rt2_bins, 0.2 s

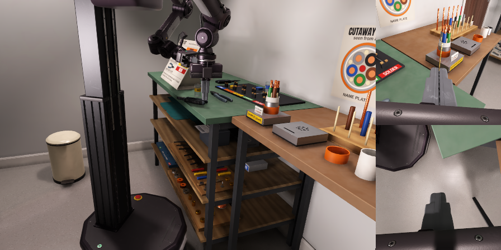R 341 -23 950, 0 0 -100, 93 37 0, 0. L 284 201 1041, 93 -27 -24, -28 -96 0, 0. Base. Camera 549 -936 1187, -27 90 -35, 96 29 2

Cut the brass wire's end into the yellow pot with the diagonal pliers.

0 128 128 128 128 128 128 255 117 111 135 121 106 110 255 128 128 128
